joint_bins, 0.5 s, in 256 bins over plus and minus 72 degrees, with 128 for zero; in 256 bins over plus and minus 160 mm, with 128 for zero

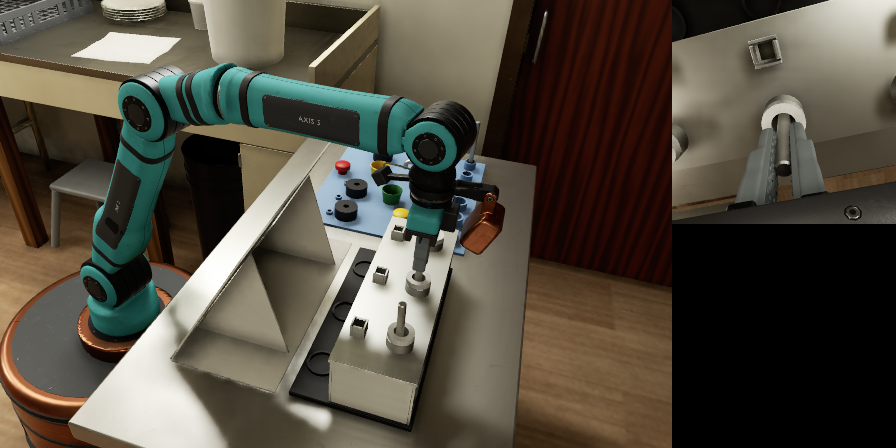R joints 12 21 65 0 94 -11, 848 -166 173, 0 0 -100, 2 100 0, 11. Base. Camera 913 -887 748, -23 78 -58, 95 31 3

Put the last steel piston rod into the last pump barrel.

128 128 127 128 129 128 79 128 128 128
